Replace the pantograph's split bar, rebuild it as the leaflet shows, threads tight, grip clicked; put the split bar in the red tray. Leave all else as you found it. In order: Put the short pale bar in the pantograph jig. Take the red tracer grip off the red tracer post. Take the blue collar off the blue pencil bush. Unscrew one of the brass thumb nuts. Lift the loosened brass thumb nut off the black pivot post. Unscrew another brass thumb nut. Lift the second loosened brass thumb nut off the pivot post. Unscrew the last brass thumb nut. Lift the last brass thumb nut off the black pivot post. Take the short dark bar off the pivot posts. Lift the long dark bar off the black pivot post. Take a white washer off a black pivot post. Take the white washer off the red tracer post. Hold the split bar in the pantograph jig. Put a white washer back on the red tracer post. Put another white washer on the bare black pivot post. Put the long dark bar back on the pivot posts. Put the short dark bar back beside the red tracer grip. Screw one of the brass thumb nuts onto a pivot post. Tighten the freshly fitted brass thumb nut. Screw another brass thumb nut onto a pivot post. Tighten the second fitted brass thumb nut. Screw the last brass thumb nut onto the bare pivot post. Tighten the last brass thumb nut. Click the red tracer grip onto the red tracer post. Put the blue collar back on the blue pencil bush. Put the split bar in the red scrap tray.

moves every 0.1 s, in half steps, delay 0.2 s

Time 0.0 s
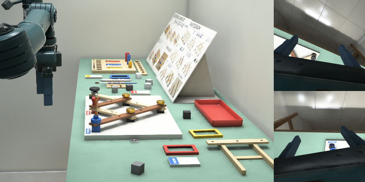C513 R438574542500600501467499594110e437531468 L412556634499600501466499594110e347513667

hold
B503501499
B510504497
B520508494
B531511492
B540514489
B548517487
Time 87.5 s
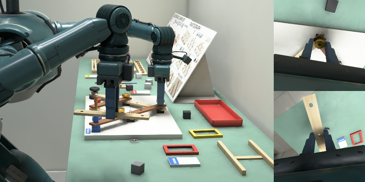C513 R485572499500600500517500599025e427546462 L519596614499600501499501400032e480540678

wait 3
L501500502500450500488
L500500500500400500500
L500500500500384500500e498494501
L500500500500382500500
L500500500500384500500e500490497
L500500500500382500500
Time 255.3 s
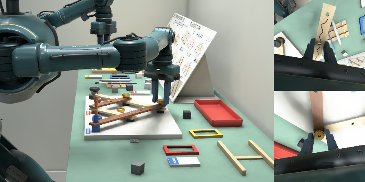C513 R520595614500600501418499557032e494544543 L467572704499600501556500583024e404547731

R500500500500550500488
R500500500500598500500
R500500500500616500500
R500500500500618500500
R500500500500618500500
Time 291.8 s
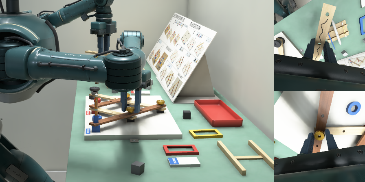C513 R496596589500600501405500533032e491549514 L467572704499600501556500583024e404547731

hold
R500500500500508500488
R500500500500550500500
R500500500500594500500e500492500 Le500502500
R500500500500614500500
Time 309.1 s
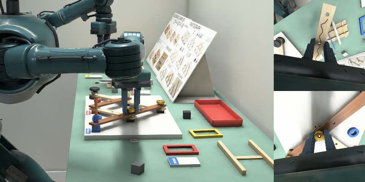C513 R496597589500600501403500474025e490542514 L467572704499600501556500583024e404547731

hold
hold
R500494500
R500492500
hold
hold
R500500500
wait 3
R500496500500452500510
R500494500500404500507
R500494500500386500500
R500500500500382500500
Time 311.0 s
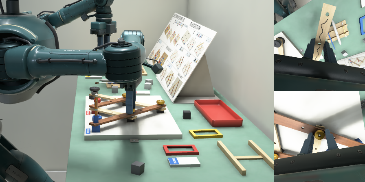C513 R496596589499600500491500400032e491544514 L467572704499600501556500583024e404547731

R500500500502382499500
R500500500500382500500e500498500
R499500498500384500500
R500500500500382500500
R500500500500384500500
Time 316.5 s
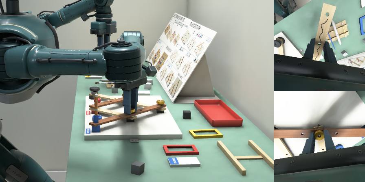C513 R496596589500600500445500416024e490544514 L467572704499600501556500583024e404547731

hold
R500492500
R500474500
R490462513500498500500
R471462540500496500500
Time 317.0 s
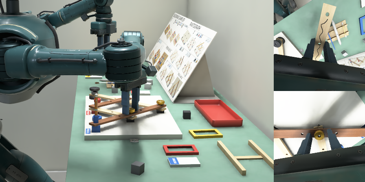C513 R495596589500600500445500416042e490543514 L467572704499600501556500583024e404547731

R452474567500492500500
R441488582500488500500
R436496589500486500500
R435500590500486500500
R435500590500486500500
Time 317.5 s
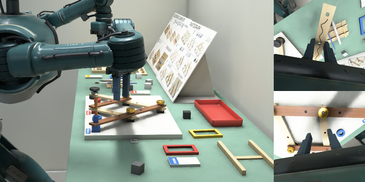C513 R486588602500600500450500413042e493539527 L467572704499600501556500583024e404547731

R439500586501488502500
R446500575501490502500
R460500555502494499500
R478500532502496499500
R490500513
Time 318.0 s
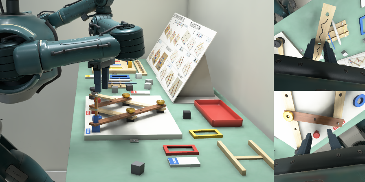C513 R470588625499600499461499408042e492537554 L467572705499600501556500583024e404547731

hold
hold
R502516499
R502532499
R502548499
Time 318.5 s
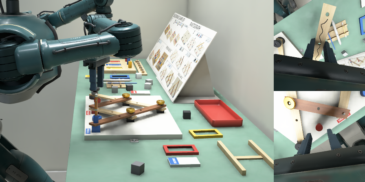C513 R467588629500600500463500407042e491537559 L467572704499600501556500583024e404547731

R502558499
R500548500
R498534501
R500516500
hold
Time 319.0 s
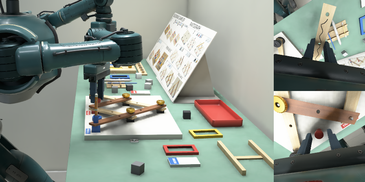C513 R467600629500600500462500407042e492543559 L467572704499600501556500583024e404547731

hold
hold
R500500500500500500476
hold
hold
hold
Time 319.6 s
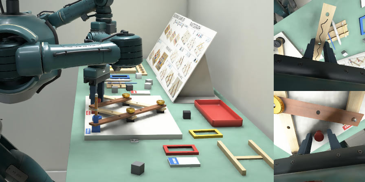C513 R467602629500600500463500407037e492544559 L467572704499600501556500583024e404547731

hold
hold
R500492500
R500480500
R500460497500498500500
R499438493500494500500
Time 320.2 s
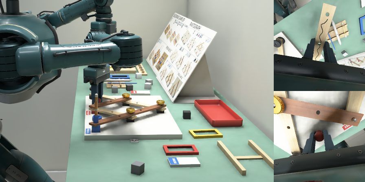C513 R467602629500600500463500407023e492543559 L467572704499600501556500583024e404547731

R501438473500486500500
R500460442500476500500
R499482419500474500500
R498496415498476501500
R498508436498482501500
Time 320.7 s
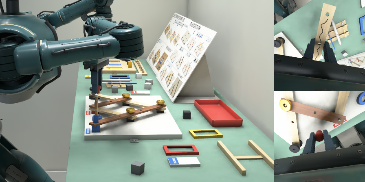C513 R467589623500600501473500404023e493537552 L467572705499600501556500583024e404547731

R500520469
R499520490
R500510497
hold
hold
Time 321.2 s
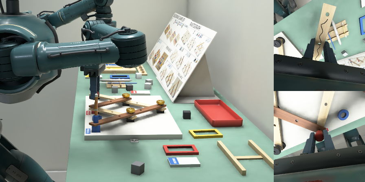C513 R467591609500600500485500401023e494539539 L467572704499600501556500583024e404547731

hold
R500502500
R500506500
R500510500500498500500
R500510500
R500510500
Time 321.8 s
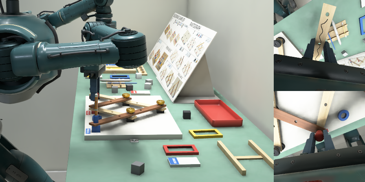C513 R467592609500600500485500401023e494540539 L467572704499600501556500583024e404547731

R498508501
R498508501
R500510500
R500508500
hold
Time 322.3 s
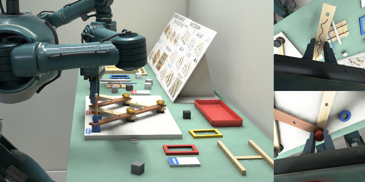C513 R467595609500600500486500401023e494541539 L467572704499600501556500583024e404547731

hold
R500508500500500500490
R500512500
R500516500
R499518498
R499514498
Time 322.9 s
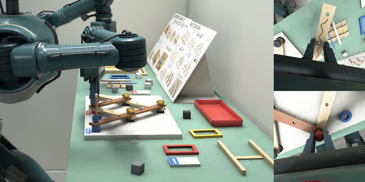C513 R467595609500600500486500401022e494542539 L467572704499600501556500583024e404547731

R500510500
R500504500
R500498500
R499496498
hold
hold
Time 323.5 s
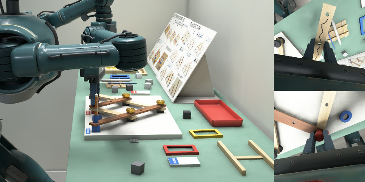C513 R467596609500600500486500401022e494542539 L467572704499600501556500583024e404547731

R500500500
hold
hold
hold
R500500500500500500524
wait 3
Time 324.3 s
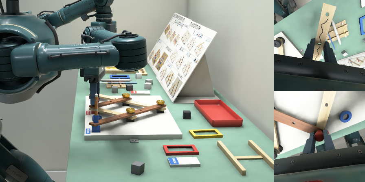C513 R467596609500600500486500401027e494542539 L467572704499600501556500583024e404547731

hold
hold
R500498500
R500484500
R500468497
R505462475500494500500
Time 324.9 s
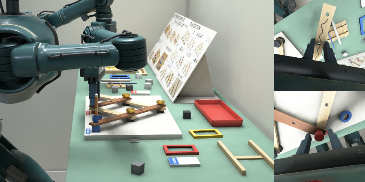C513 R467595609500600500486500401046e494542539 L467572704499600501556500583024e404547731

R510466447500484500500
R513480429500476500500
R513494426500472500500
R511504438498478501500
R506506458498486501500
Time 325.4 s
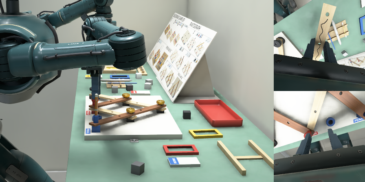C513 R469587597500600501499501400046e493538528 L467572704499600501556500583024e404547731

R502506477
R501502492500498500500
hold
hold
R500516500
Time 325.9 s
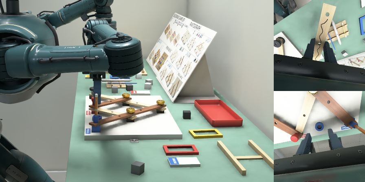C513 R470588589499600501509501400046e491541517 L467572704499600501556500583024e404547731

R500534500
R500550500
R497558500
R497548500
R499532498
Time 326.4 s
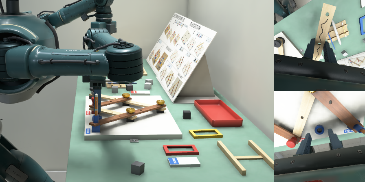C513 R470596589499600500508500400046e491544517 L467572704499600501556500583024e404547731

R500516500
hold
hold
hold
R500500500499500498478
hold
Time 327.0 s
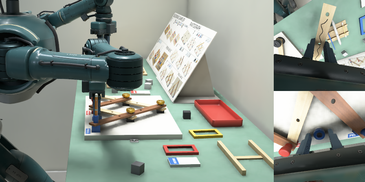C513 R470603589499600500508500400046e492549517 L467572704499600501556500583024e404547731

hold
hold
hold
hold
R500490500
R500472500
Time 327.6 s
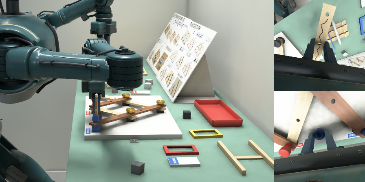C513 R470603589500600500508500400029e492549518 L467572704499600501556500583024e404547731

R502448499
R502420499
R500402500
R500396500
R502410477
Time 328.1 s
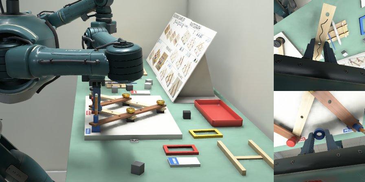C513 R470591589500600500508500400030e491543517 L467572704499600501556500583024e404547731

R503440442
R504468412
R505488401e446496394
R504500415e442494402
R502506441e457502434
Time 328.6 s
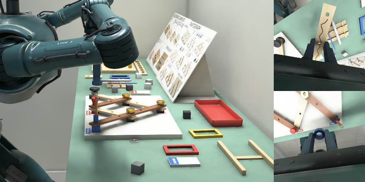C513 R470571578500600501509500400029e486534506 L467572704499600501556500583024e404547731

R501506467e477506467
hold
hold
hold
R498510501
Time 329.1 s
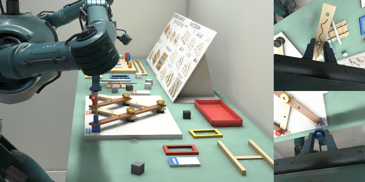C513 R471572564500600500509500400029e476534491 L467572704499600501556500583024e404547731

R497520500
R497528500
R500534500
R500546500500498500500
R500556500
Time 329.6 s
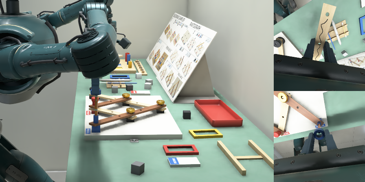C513 R470576564500600500509500400029e477536491 L467572704499600501556500583024e404547731

R500550500
R500536500
R500518500
R500506500
hold
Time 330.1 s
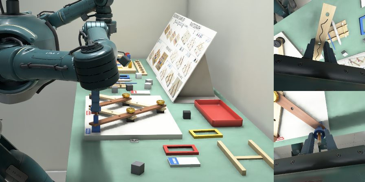C513 R470588564500600500509500400029e477542490 L467572704499600501556500583024e404547731

hold
R500502500
R502506499
R502510499
R500512500
R500512500
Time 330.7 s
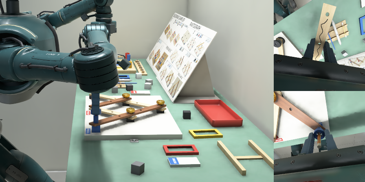C513 R470590564500600500509500400029e477543490 L467572704499600501556500583024e404547731

R500512500500498500500
R500510500
R500510500
R500512500
R500512500
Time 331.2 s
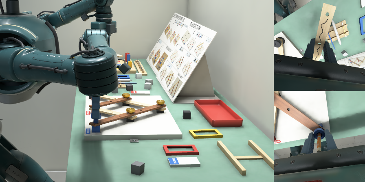C513 R471593564500600500510500401029e477545490 L467572704499600501556500583024e404547731

R500510500
R500510500
R500508500
R500504500
hold
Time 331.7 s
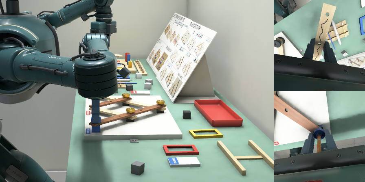C513 R470596564500600500510500401029e477547490 L467572704499600501556500583024e404547731

hold
R500500500500500500514
hold
hold
hold
R500492500
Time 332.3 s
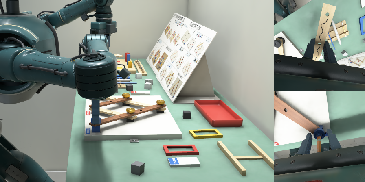C513 R470596564500600500510500401043e477547490 L467572704499600501556500583024e404547731

R500476500
R500452500
R500430500
R502412499e496448501
R505406493
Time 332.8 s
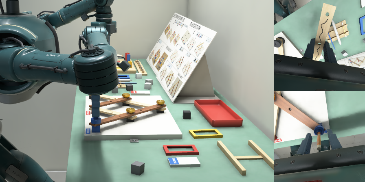C513 R470588564500600500510500401043e477544490 L467572704499600501556500583024e404547731

R514422473
R529454441
R541482418
R544494410
R544500413
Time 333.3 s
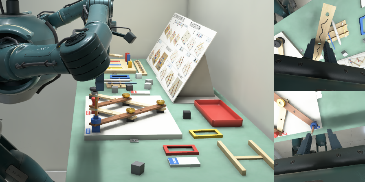C513 R475570555500600500510500401043e472535485 L467572704499600501556500583024e404547731

R541500415
R534506429
R522512458
R510514481
R505508493
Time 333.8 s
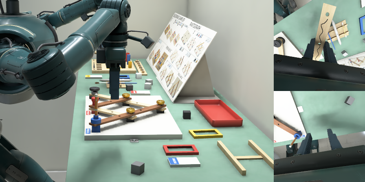C513 R485570534500600501510501401043e455542472 L467572704499600501556500583024e404547731

hold
hold
hold
B501498496
B502492485
B504483470
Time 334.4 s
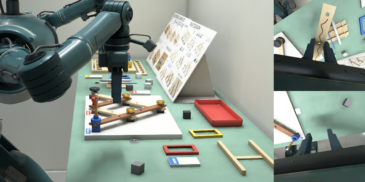C513 R486571533500600500510500401043e453543471 L467572704499600501557500582024e404547731

B506476457
B507472449
B507471447
B506472450
B505477459
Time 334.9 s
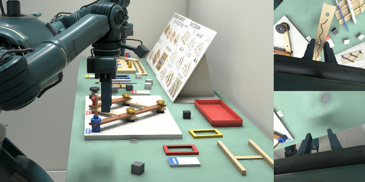C513 R480571510500600500496500400043e441543456 L485572683499600501568500574024e423547720

B504485472
B502494488
hold
hold
hold
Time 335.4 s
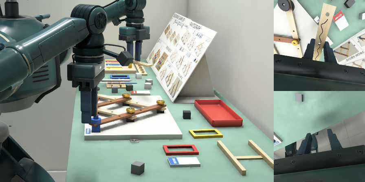C513 R473571493500600500485500401043e425543441 L497572664499600501575500566024e443547705

hold
L511500485500504500500
L524500469500508500500
L541500447500514500500
L554500428500520500500
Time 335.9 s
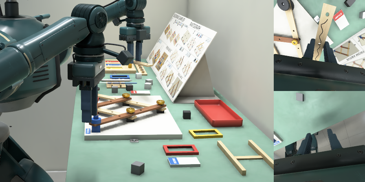C513 R473571494500600500485500401043e426543442 L499572663500600501576500564024e443546705

L563500417500526500500
L568500416499530498500
L574500421497532497500e574440442
L578502425499534498500e573446435
L585504433499532498500e572460431
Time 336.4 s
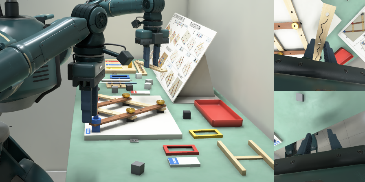C513 R473571494500600500485500401043e426543441 L514573643499600501589500546024e460528696

L590506439499532498500e571476426
L594510446499530498500e568488423
L596510452499526498500
L600510460500518497500
L603512467500510497500
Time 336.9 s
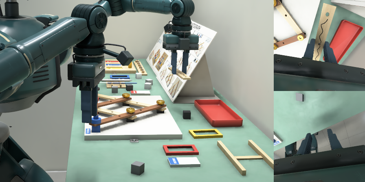C513 R473571494500600500485500401043e426543441 L538575626499600501598501519024e480519677

L600514472e555520411
L595512476e550526405
L574510482e538524418
L548508488
L526502496
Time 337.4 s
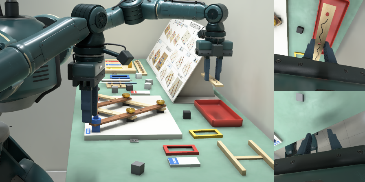C513 R473571494500600500485500401043e426543441 L564578618499600501599501512024e496523653

hold
hold
hold
hold
hold
hold
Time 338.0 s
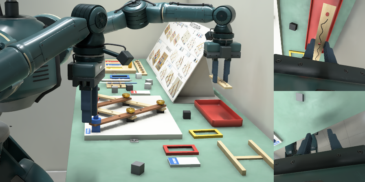C513 R473571494500600500485500401043e426543441 L568579617500600501599500512024e499526645

L498498501
hold
L500500500
hold
L500502500
L499510508
L497524515
L499544514
L501560507
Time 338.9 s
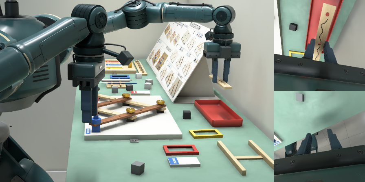C513 R473571493500600500485500401043e426543441 L568579617500600501599500512024e499527646

L501570502
L500568500e504524505
L498564501
L500560500
L500548500
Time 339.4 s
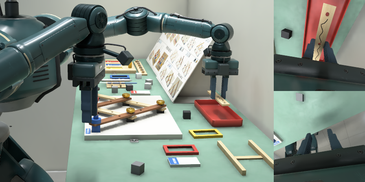C513 R473571494500600500485500401043e426543441 L568595619500600501599500512024e499533649

L500530500
L500514500
L500504500
hold
hold
